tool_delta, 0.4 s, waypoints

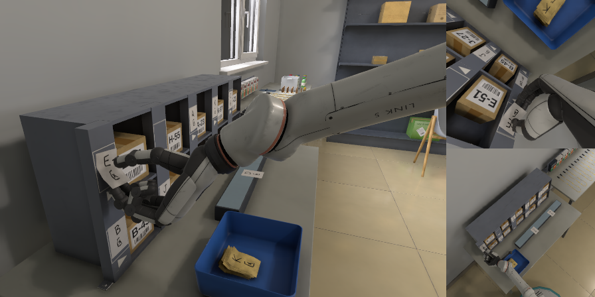R -184 232 451, -97 -6 24, -9 99 -10, 31, tips 21 40 176, 33 92 178, 8 93 178, -15 57 94, -31 56 85. Base. Camera 485, 0 36 93, 100 -1 0

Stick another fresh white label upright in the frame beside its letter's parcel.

R501504496511501500499t500500500m500500500r500500500l500500500 B500500500
